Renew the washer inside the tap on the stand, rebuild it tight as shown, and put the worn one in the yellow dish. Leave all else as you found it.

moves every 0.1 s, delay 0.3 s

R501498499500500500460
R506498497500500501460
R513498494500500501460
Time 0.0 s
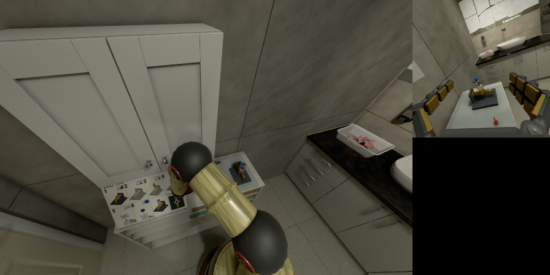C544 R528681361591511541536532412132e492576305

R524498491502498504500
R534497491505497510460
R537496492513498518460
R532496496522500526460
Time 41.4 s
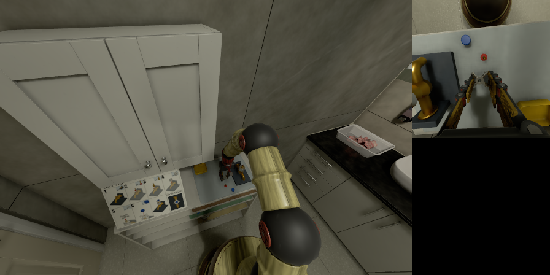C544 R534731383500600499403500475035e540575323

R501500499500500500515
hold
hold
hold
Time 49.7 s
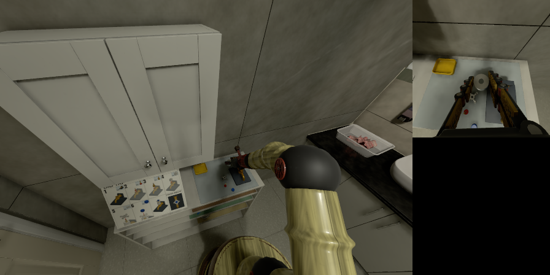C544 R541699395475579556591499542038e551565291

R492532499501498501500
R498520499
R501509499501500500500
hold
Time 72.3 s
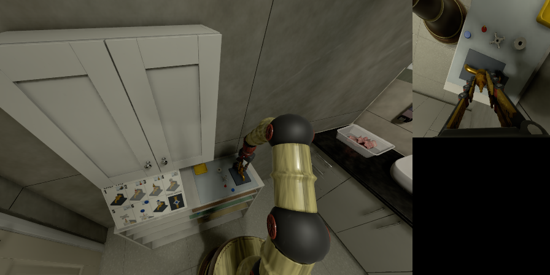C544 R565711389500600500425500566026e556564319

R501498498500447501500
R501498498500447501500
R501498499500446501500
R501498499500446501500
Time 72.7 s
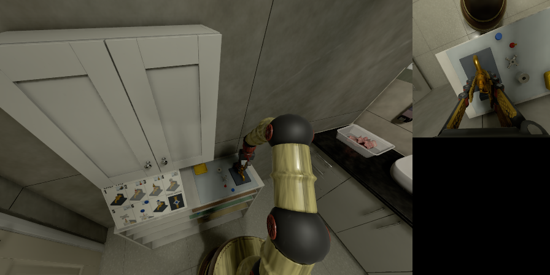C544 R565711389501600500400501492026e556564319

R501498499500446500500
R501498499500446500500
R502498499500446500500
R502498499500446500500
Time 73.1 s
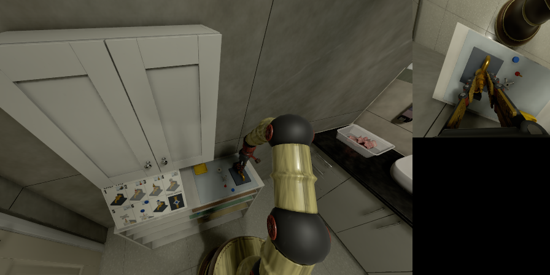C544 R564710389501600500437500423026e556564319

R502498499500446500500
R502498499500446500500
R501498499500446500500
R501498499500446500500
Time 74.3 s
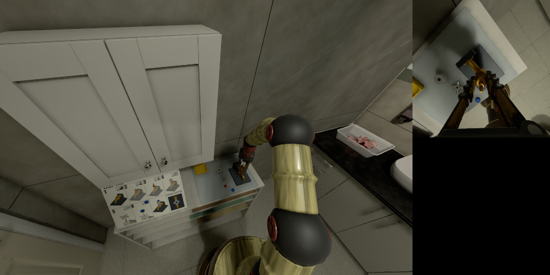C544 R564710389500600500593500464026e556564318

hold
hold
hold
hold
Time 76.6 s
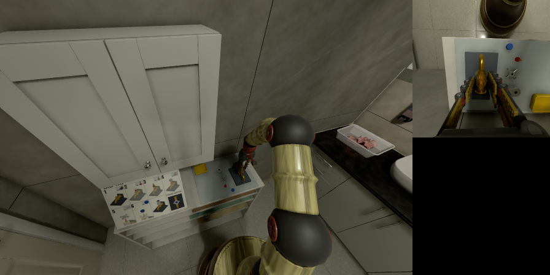C544 R564710389500600500404500472037e556564318

R500498499500550500500
R501499499500550500500
R501499499500551500500
R500498499500551500500
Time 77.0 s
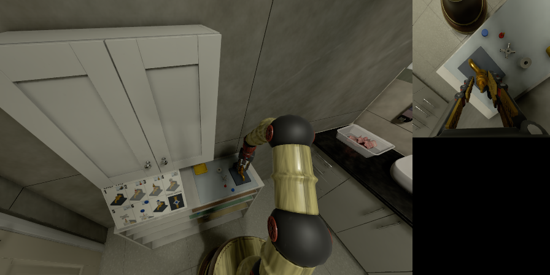C544 R564710389500600500411500546037e556564318

R500498499500547500462
R500498499500530500500
hold
hold
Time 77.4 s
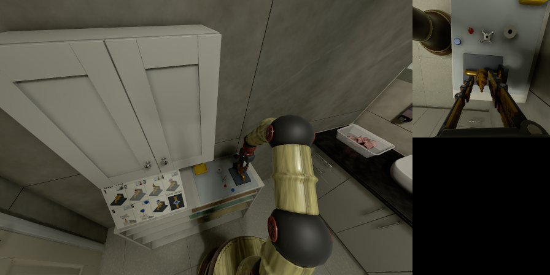C544 R564710389500600500467500594037e556564318

hold
hold
hold
hold
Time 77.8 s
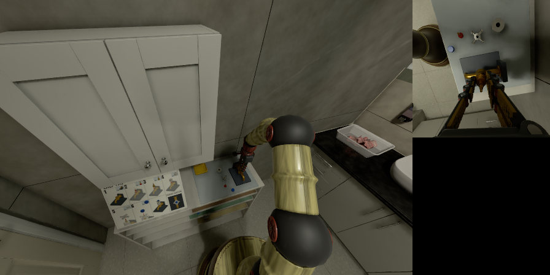C544 R564710389500600500484500599027e556564318

R500499498500478500500
R500498498500457500500
R501498498500448500500
R501498498500447500500
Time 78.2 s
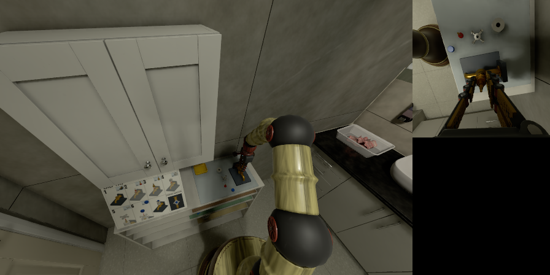C545 R564710389500600500480500598026e556564318

R501498498500447500500
R501497498500447500500
R501497498500447500500
R501497498500448500500
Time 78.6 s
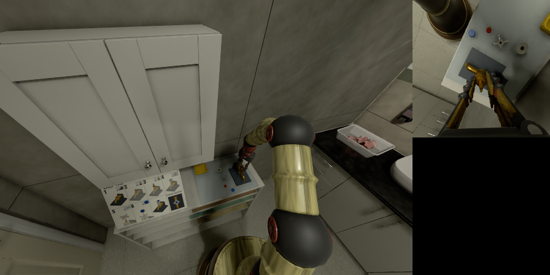C545 R565710389500600500418500558026e556564318

R501497498500448501500
R501497498500447501500
R501497498500447500500
R501496498500447500500
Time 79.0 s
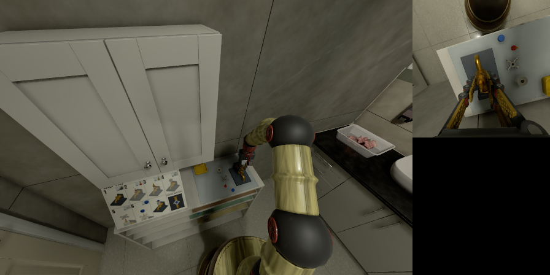C545 R565710389501600500401501484026e556564317

R501496498500447500500
R501496498500447500500
R501496498500447500500
R501496498500447500500
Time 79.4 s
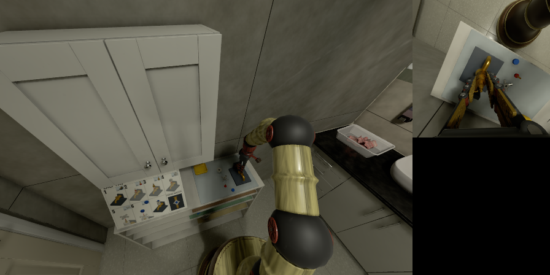C545 R564710389501600500434501425026e556564317

R501496499500447501500
R501497499500451500500
R501498500500470500500
R500498499500489500500
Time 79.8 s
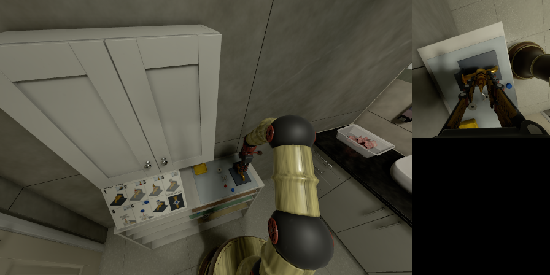C544 R564709389501600500516500401026e556563317

hold
hold
hold
hold
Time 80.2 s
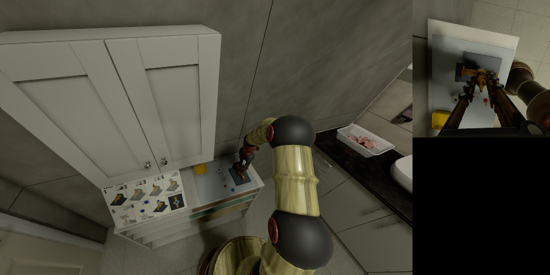C544 R564709389500600500551500414026e556564317

R500493499
R500488499
R500483499
R499482497500499500500
R491485491500495500500
R482492482500489500500
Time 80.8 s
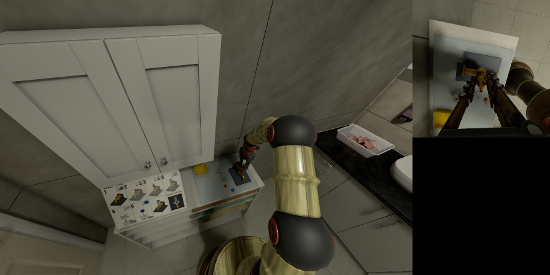C545 R564707389500600500551500414026e556562316

R471502471500483500500
R464510464500479500500
R461516460499477500500
R461519460499477501500
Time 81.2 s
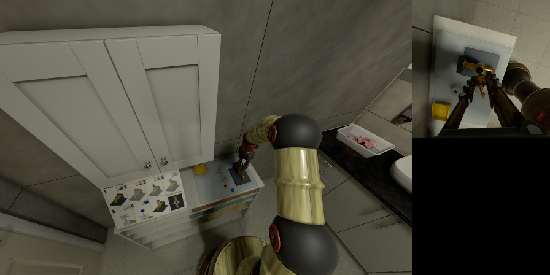C544 R560702385501600500558500418026e553558311

R463523462499477501500
R465526463500478501500
R470529468500481501500
R476528474500485501500
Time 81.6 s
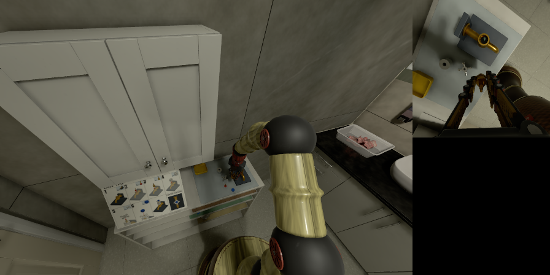C544 R544709370501600500581499441026e546556307

R486524483500491501500
R494518491500496501500
R499508497
hold
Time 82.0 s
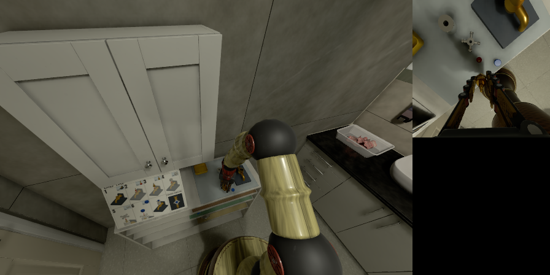C544 R532720358501600500594499465026e538560308

R501498499
hold
hold
hold
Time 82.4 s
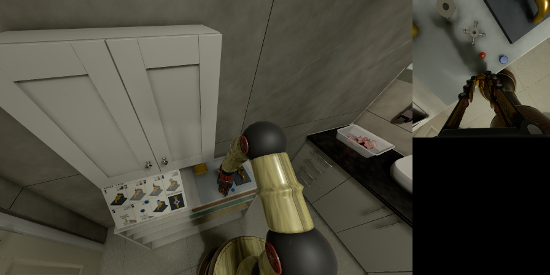C544 R529727354500600500596500471026e537563310

R501498500
hold
hold
hold
R501502499
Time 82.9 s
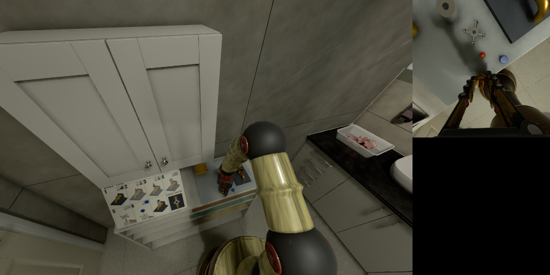C544 R529727354500600500596500470026e537563311

R501507499
R501508499
R501506500
R501502500
R501499499
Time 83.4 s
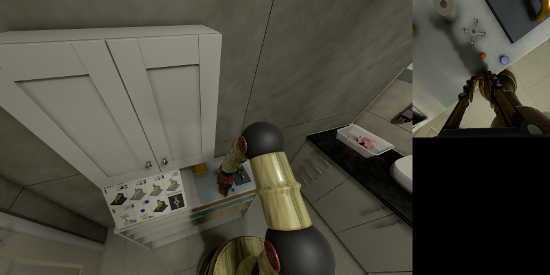C544 R529730354500600500596500470026e536565312

hold
hold
R501499499500499500511
hold
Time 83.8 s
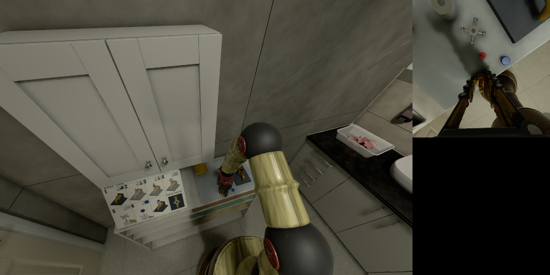C544 R529731355500600500596500470026e536566313

R501499499500500500500
hold
hold
hold
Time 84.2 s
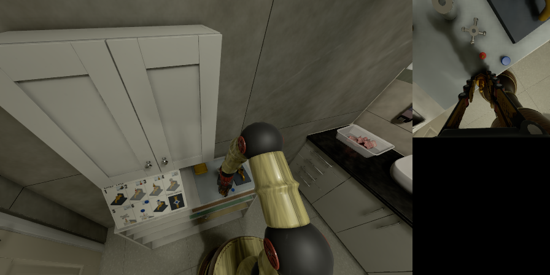C544 R529731355500600500596500471026e536566313

hold
hold
R501491499
R501482499
R501474499
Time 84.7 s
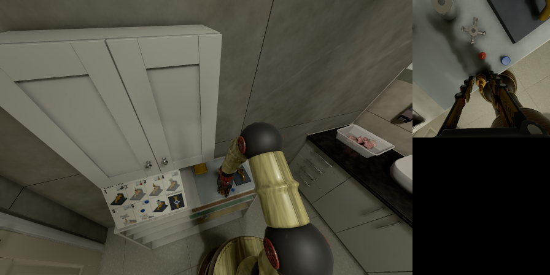C544 R529731354500600500596500471037e536566313

R501471498
R501469499
R502470502500500500478
R508473507502501498500
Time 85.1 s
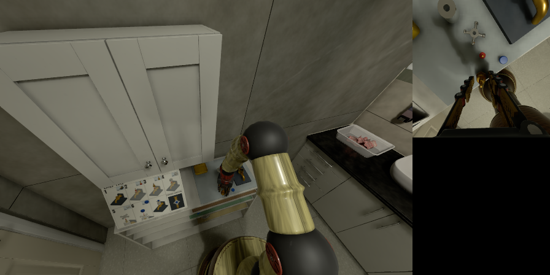C544 R529725354500600501596500471037e537562309

R516476514506503497500
R525477524510505495500
R533478530513506493500
R536480534516506492500
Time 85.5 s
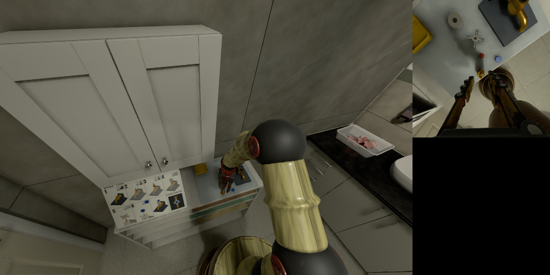C544 R530713356502600502595499470037e539554301

R537482535517506492500
R538485535517506492500
R538487535517507492500
R535492532516506493500
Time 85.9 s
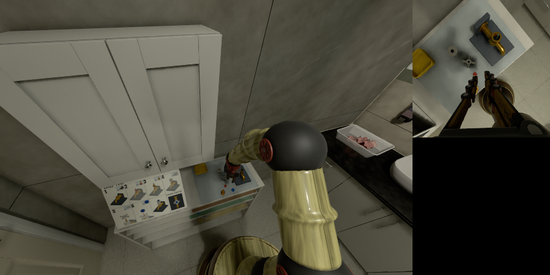C544 R543704368511597520593497462015e542551295

R530497528515505494500
R521503519511503496500
R512506510507502497500
R506504504
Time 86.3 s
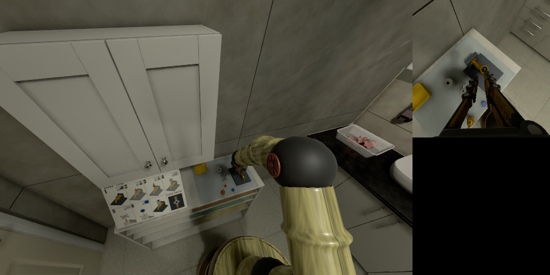C544 R558699384523589540589498454015e546557289

hold
hold
hold
hold
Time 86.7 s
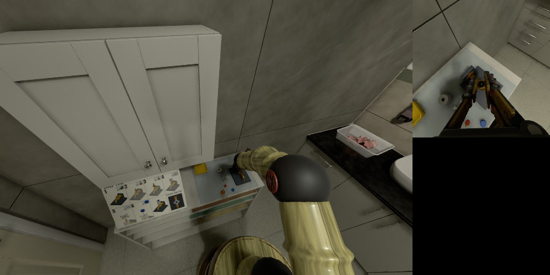C544 R564701390528583548587500451015e547566286

hold
R501500498
hold
hold
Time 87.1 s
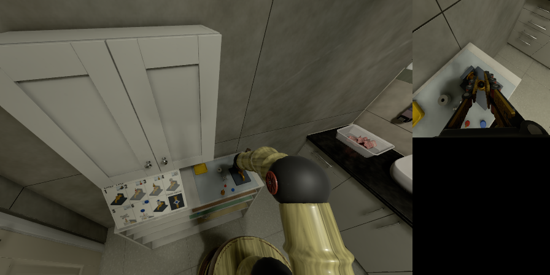C544 R564701390528583549587500451015e547566286

hold
R500505500
R500511500
R500514499501500501500
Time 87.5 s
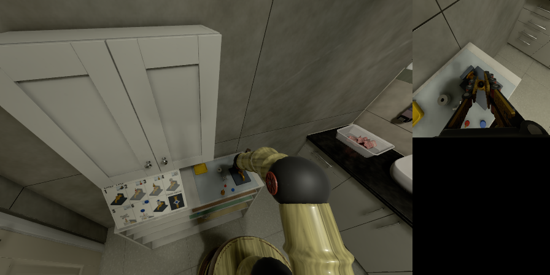C544 R564701389528583549587500451015e547567285

R501512499
R501509498
R501506499500500500484
R500503499
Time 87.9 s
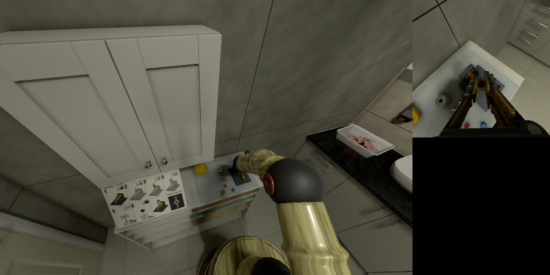C544 R564706390528583549587500450015e547570287

hold
hold
hold
R501499499
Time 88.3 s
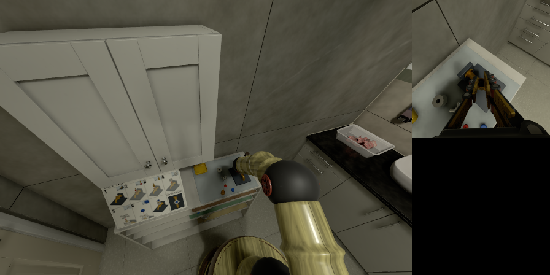C544 R564709390528583549587500450014e547573287

hold
hold
hold
R501487499
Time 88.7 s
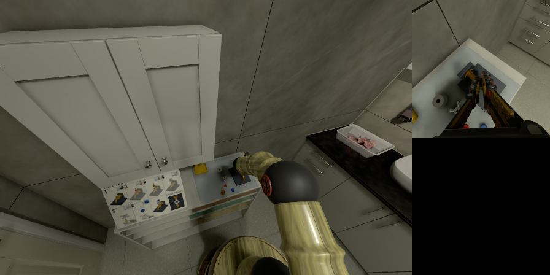C544 R564709390528583549587500450004e547573287

R499477497500499500500
R491482489501497500500
R480497478501496500500
R467508469501493500500
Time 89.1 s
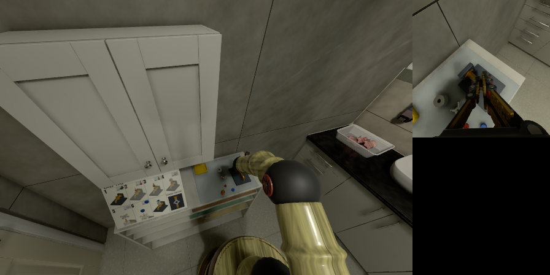C544 R564708389528583549587500450004e547572287

R457512467502490500500
R450516470503488501500e491511479
R446516477503487501500e490507492
R443516487503486501500
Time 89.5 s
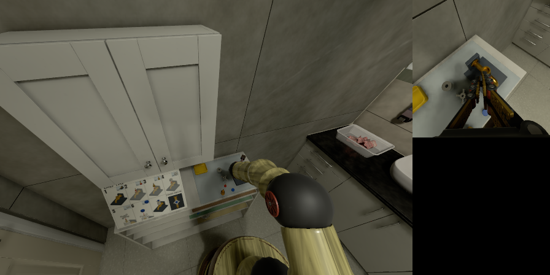C544 R553706380524582553591501458004e545570277

R441514497504485500500
R441508508505485500500
R443505518505485500500
R447503530506486500500
